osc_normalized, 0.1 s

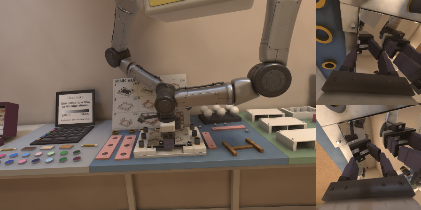R -2 134 47, 24 9 -97, 90 34 26, 56. L 109 175 46, -22 -9 -97, -91 -34 24, 56. Base. Camera -643 -123 361, 88 40 -24, 40 -92 -8

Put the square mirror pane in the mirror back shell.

[-0.003, -0.003, -0.008, 0.000, 0.000, 0.000, -0.17, 0.000, -0.001, -0.008, 0.000, 0.000, 0.000, -0.17, 0.000, 0.000, 0.000]
